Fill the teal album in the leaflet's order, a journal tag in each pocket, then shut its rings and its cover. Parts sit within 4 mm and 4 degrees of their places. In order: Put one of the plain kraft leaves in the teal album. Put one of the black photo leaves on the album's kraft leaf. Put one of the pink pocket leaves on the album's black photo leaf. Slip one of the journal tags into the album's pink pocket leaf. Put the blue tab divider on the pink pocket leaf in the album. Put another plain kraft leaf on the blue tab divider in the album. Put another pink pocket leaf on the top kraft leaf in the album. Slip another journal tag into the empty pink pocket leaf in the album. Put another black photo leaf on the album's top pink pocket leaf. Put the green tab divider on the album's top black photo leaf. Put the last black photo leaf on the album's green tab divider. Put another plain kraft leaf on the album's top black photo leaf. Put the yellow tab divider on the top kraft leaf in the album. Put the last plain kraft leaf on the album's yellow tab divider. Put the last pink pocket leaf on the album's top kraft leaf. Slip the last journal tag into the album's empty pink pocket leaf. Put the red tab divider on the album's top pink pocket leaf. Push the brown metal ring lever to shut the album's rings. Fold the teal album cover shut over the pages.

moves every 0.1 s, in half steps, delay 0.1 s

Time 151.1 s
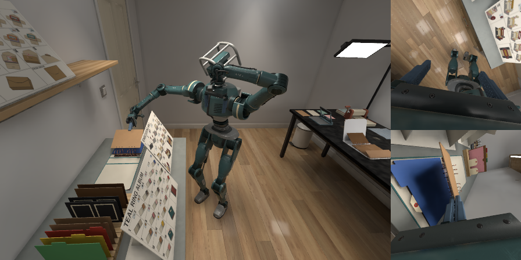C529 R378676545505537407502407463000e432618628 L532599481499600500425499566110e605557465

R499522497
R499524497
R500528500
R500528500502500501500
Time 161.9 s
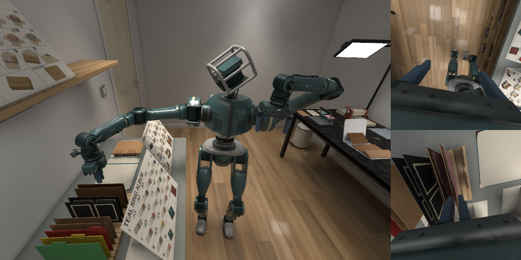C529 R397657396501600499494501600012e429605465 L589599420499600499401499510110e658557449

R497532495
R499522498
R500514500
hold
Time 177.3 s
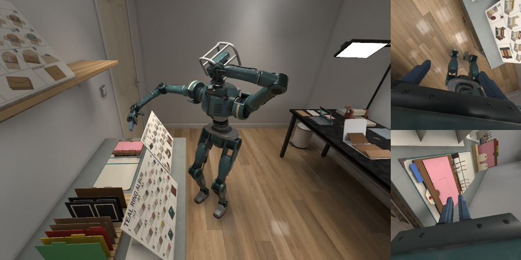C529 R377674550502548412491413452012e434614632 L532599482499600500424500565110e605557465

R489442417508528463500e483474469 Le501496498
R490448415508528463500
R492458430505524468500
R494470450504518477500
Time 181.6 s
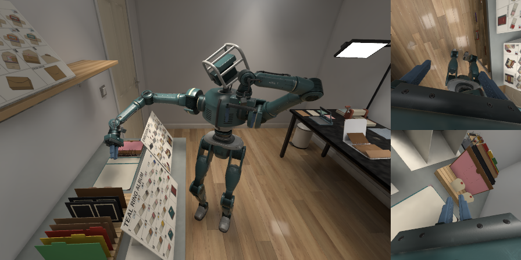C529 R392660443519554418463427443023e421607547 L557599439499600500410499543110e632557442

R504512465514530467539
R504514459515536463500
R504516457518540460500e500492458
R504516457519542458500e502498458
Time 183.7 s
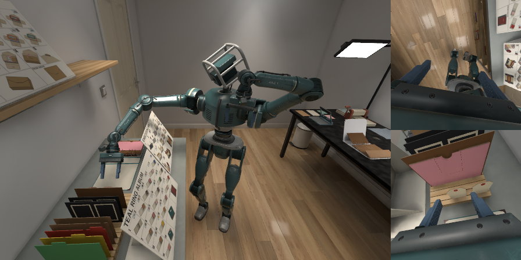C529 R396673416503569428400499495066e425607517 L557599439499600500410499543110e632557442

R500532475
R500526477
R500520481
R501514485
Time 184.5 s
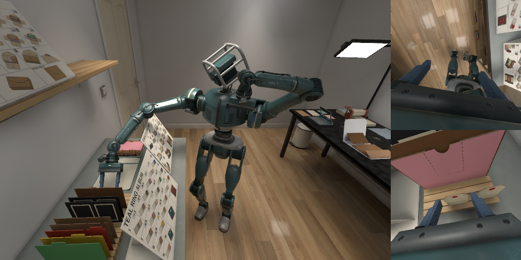C529 R396681409503569428400499495066e428615509 L557599439499600500410499543110e632557442

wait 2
R497500501
hold
R499500502
hold
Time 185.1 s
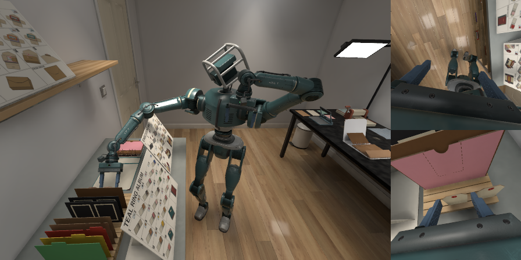C529 R396681409503569428400499495066e428615509 L557599439499600500410499543110e632557442

hold
R500500500500498500494
hold
R500500500500500500494
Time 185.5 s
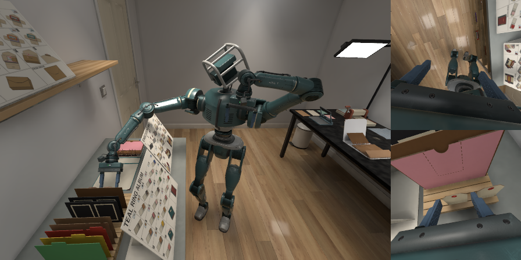C529 R395681409504569428400499494061e428615509 L557599439499600500410499543110e632557442

R500500500500500500494
hold
R500500500500500500494
hold
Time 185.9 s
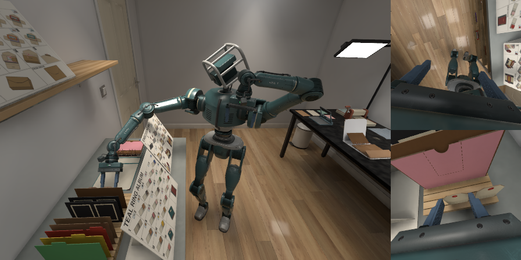C529 R395681409504569428400499494055e428615509 L557599439499600500410499543110e632557442

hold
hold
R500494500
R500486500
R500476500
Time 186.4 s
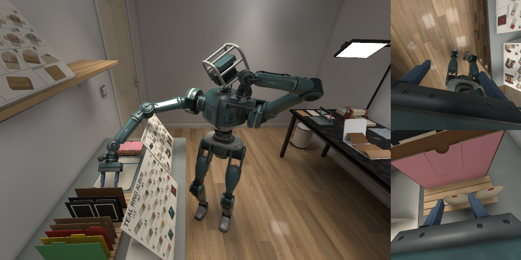C529 R395679409504569428400499494055e428614510 L557599439499600500410499543110e632557442

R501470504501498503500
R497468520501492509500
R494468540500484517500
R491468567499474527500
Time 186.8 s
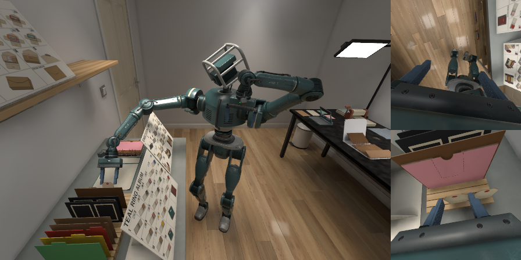C529 R395673413503569428401492489055e426608515 L557599439499600500410499543110e632557442

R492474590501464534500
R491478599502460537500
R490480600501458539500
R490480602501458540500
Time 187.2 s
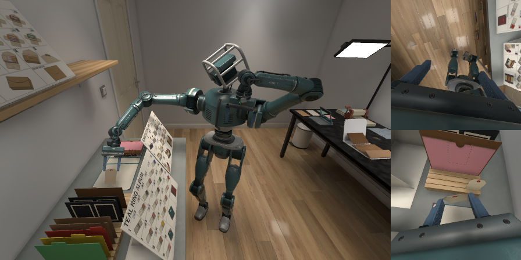C529 R393668434503571429414466462056e421603537 L557599439499600500410499543110e632557442

R487480604501458540500
R489480604501458540500
R489478604501458539500
R487478604501458539500
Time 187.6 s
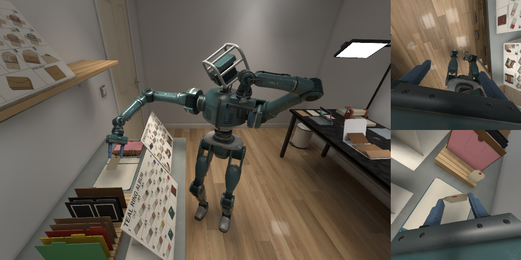C529 R390663456503572430443444440055e423606559 L557599439499600500410499543110e632557442

R487478604501456540500
R489478604501456540500
R489480604501456539500
R487488604499458538500
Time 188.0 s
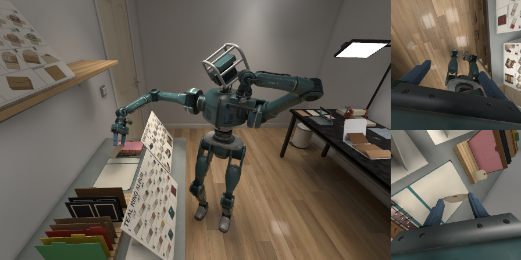C529 R388658478503573432483433428055e430613577 L557599439499600500410499543110e632557442

R487498604499458538500
R489510602501458539500
R490522600502458537500e537534545
R488530600500458536500
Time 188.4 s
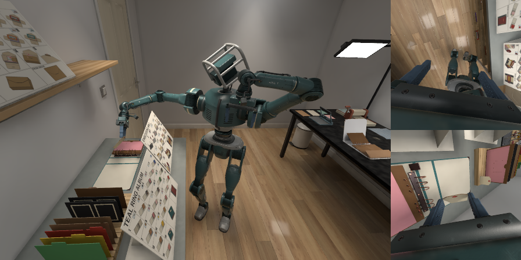C529 R385660500503574433526435429055e439619589 L557599439499600500410499543110e632557442

R488534600500458536500
R488534600499456538500
R489536598501456539500e532528524
R488536600502458537500e531532519
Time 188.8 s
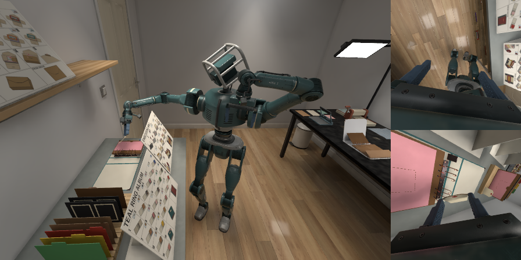C529 R382668522503575434563447443055e446626596 L557598439499600500410499543110e632557442

R489534598500458536500
R488534600500456536500
R489534598500456536500
R489536598500458536500
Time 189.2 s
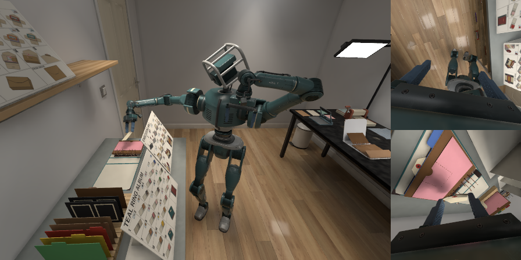C529 R380675543503576435589468468055e451630599 L557599439499600500410499543110e632557442

R491536599500458536500e508516501
R490534594500458536500e502516494
R489530585501462532500
R492522565502472524500
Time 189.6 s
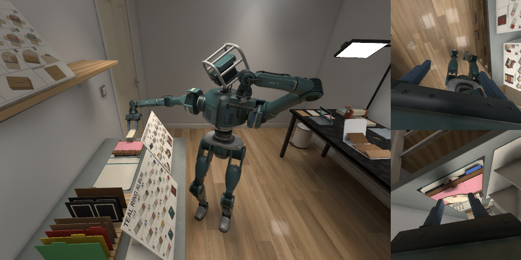C529 R378682564503577436600493496055e451632598 L557598439499600500410499543110e632557442

R496514543502480518500
R497508520501490509500
hold
hold
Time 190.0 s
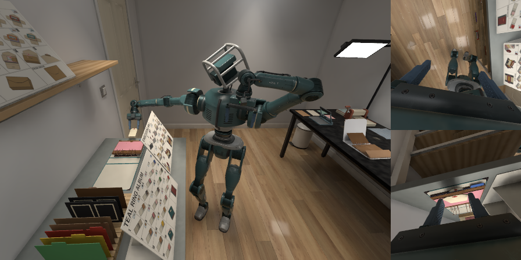C529 R377685570503577437600501505055e450632597 L557599439499600500410499543110e632557442

hold
R501506498497500501500
R499514497496500501500
R499522497491500501500
R498526495489498500500
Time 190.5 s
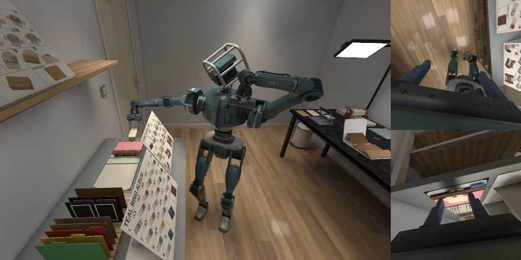C529 R377687569502576435600501505055e449634596 L557599439499600500410499543110e632557442

R499530496487498500500
R498530495489500502500
R497526497491500501500
R499522497494500500500
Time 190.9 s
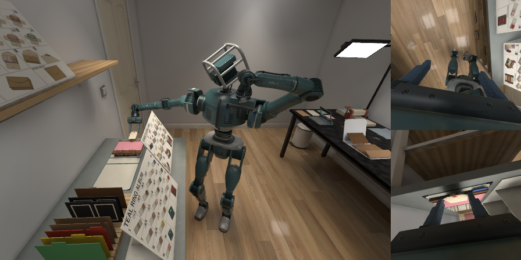C529 R376693568502570428600502506055e446637591 L557599439499600500410499543110e632557442

R499518497
R501514498
R502510494
R501506490
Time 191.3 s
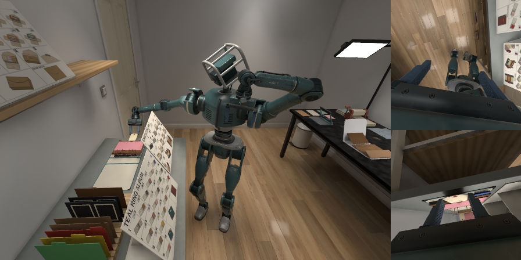C529 R376696568502568427600502506055e445639589 L557599439499600500410499543110e632557442

R501502485
R502500484
R502500484497500501500
R500502483496498501500
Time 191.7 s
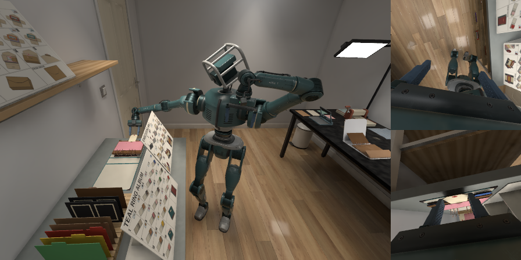C529 R377697565502568427600502506055e447640590 L557599439499600500410499543110e632557442

R501502485
R500500489496500499500
R501500496
hold
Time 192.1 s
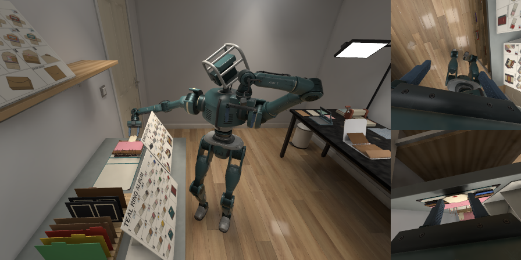C529 R377697562503566425600502506055e446641589 L557599439499600500410499543110e632557442

R500500500
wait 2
R501500504
R499498510
R498494518502500501500
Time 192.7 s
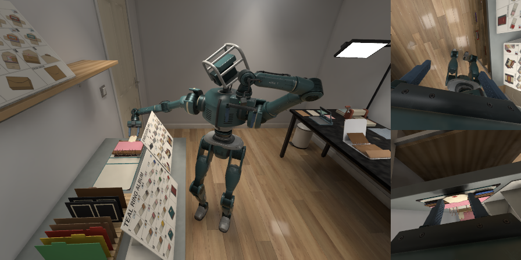C529 R377697563503566425600502506055e446640589 L557599439499600500410499543110e632557442

R498490523
R500482523504500499500
R500472519508500501500
R501460515515500499500
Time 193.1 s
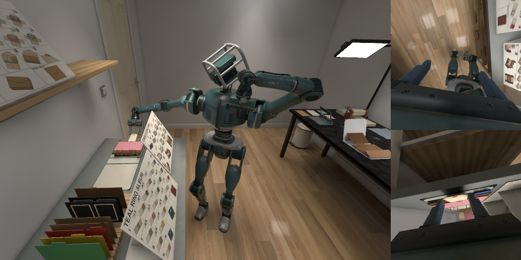C529 R376694567503568427600502506055e446637591 L557599439499600500410499543110e632557442

R502454511518502498500
R502460507515502499500
R502472505511502500500
R501484503506500500500
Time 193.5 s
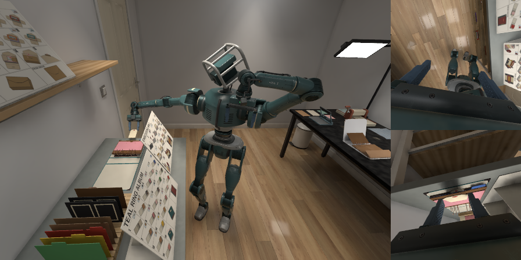C529 R377686569503576435600501505055e450631597 L557599439499600500410499543110e632557442

hold
hold
hold
hold
R500508500496500499500
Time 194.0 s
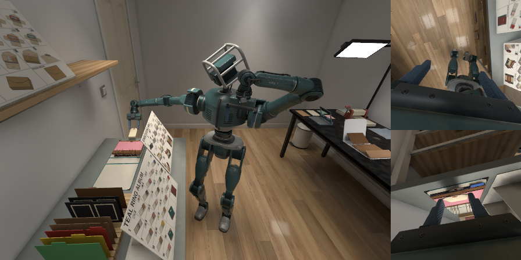C529 R377684569503577437600501505055e450631597 L557599439499600500410499543110e632557442

R498516499494500500500
R499522497489500500500
R499526496487500502500
R499530496485500501500
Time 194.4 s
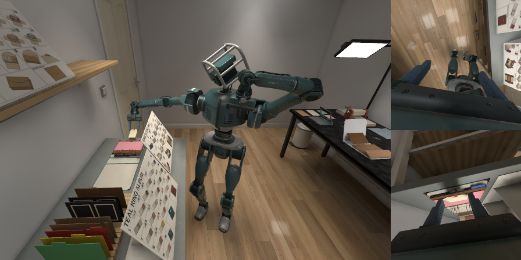C529 R377688569503573432600501505055e448634595 L557599439499600500410499543110e632557442

R499530497485500501500
R499528497487500500500
R499524497491500501500
R499518497496500501500
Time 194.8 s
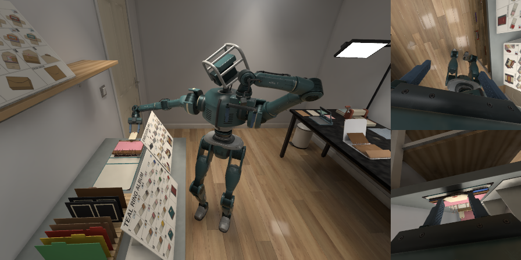C529 R377694569502566425600502505055e445638589 L557599439499600500410499543110e632557442

R501514498
R500510494
R501508490
R502504488
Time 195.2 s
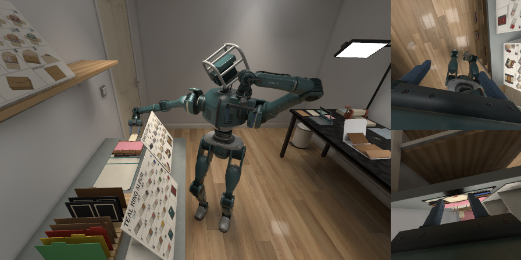C529 R377697567502565424600502505055e444639587 L557599439499600500410499543110e632557442

R501500485
R500500483497500501500
R500502481496500501500
R502502484496500499500
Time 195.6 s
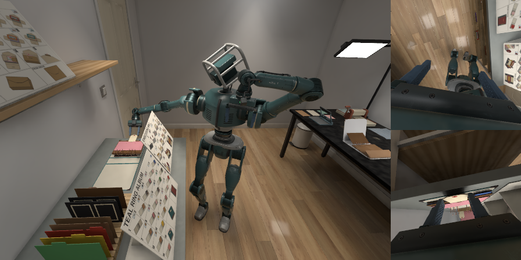C529 R377697564502564424600503505055e446640588 L557599439499600500410499543110e632557442

R501500490496500499500
R499500496
hold
hold
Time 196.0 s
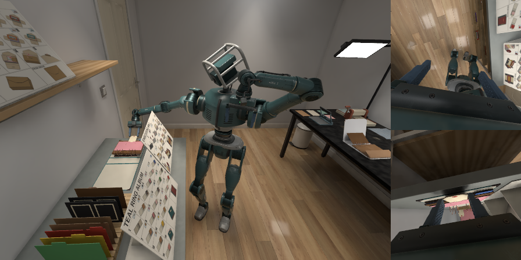C529 R377698562503563422600502505055e445641588 L557599439499600500410499543110e632557442

hold
R502500494
R501500490498500499500
R500500483
R500500477496500501500
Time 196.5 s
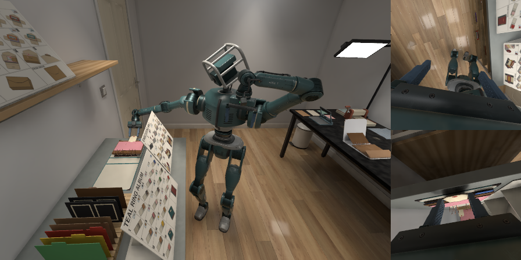C529 R377698561503562422600502505055e446642588 L557599439499600500410499543110e632557442

R501502473
R504502472e510516501
R502500471
R501500473498500499500
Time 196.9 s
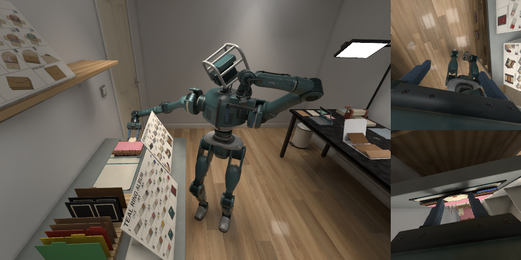C529 R377698555503561421600503505055e448644588 L557598439499600500410499543110e632557442

R502500477
R502500484
R500500489
R501500492
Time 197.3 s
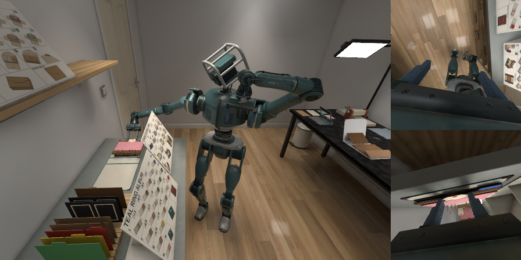C529 R378698550503560420600502505055e448645588 L557599439499600500410499543110e632557442

hold
hold
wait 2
R500500500500500500511
hold
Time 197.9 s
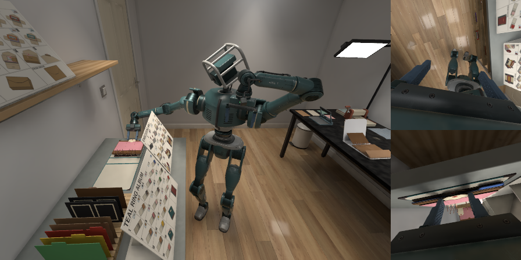C529 R378698549503560420600502505055e449645588 L557599439499600500410499543110e632557442

hold
hold
R500496500
R500490500
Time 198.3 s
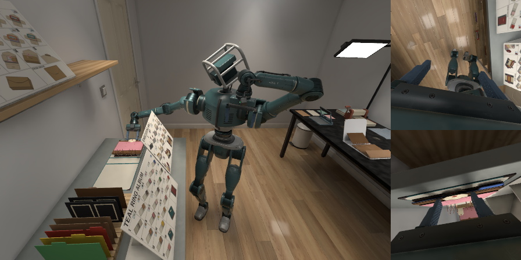C529 R378698549503560420600502505066e449645588 L557599439499600500410499543110e632557442

R499478502
R499460504
R499444502503498503500
R502434494506494506500
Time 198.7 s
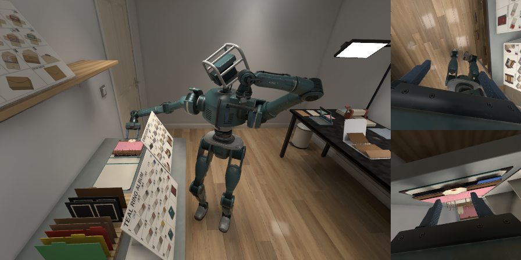C529 R377691550503560420600502505066e450642592 L557599439499600500410499543110e632557442

R504432476512486513500e507474522
R506438453521478520500e499474515
R505444436527474526500
R507448426530470530500
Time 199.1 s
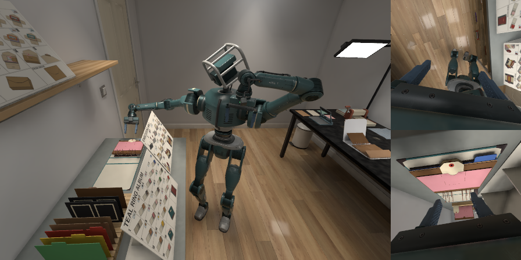C529 R378677543504570429598513518066e450635596 L557599439499600500410500543110e632557442

R510448423531466528500
R509448420531464526500
R508448422531464526500e454458467
R508448422532462524500e448456454
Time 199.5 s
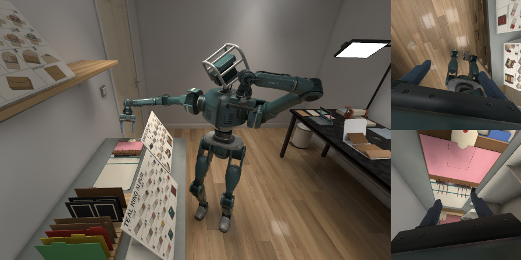C529 R381666526503585448585525546066e442626592 L557599439499600500410500543110e632557442

R508446424531460519500
R510448423533458516500
R508446422531458513500
R508444422532458511500
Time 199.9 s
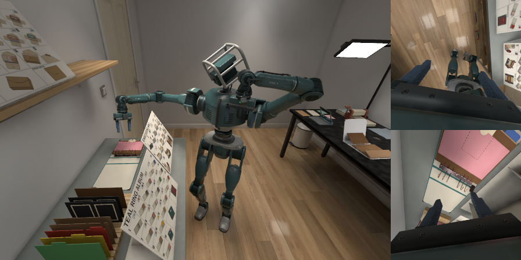C529 R383655509502596471563521575066e430613578 L557599439499600500410500543110e632557442

R509446427531458509500
R508450429529460508500
R506458441525466507500
R504470459518476504500
